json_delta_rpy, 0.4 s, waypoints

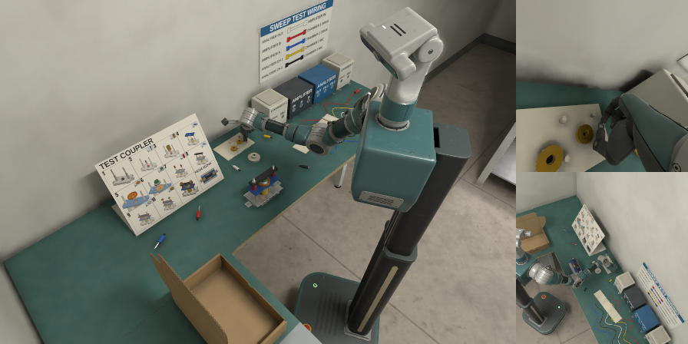R 595 -451 11, 0 0 -100, 38 -93 0, 3, tips 18 33 106, 19 59 108, 6 44 65, -10 41 58, -21 41 53. Base. Camera 167 746 1113, 20 -66 -72, -96 -29 0

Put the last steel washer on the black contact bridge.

{"arm": {"position": {"x": -30.4, "y": 23.8, "z": 26.8}, "rotation": {"roll": 0.0, "pitch": 0.0, "yaw": 2.2}, "grip": 0.00, "thumb": {"thumb_x": 0.4, "thumb_y": 1.1, "thumb_z": -1.2}, "index": {"index_x": 0.3, "index_y": -3.4, "index_z": -1.4}, "middle": {"middle_x": 0.0, "middle_y": -0.1, "middle_z": 1.8}, "ring": {"ring_x": -0.4, "ring_y": 0.7, "ring_z": 1.1}, "little": {"little_x": 0.1, "little_y": -0.3, "little_z": 1.2}}}
